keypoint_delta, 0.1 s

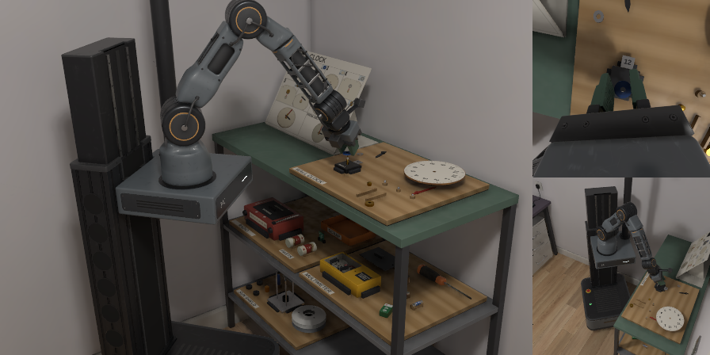R 220 677 1807, 34 82 45, 80 0 -60, 27. Base. Camera 765, -1 39 92, 100 4 0

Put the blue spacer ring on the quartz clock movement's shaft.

R502509505522500484479500516 B500500500
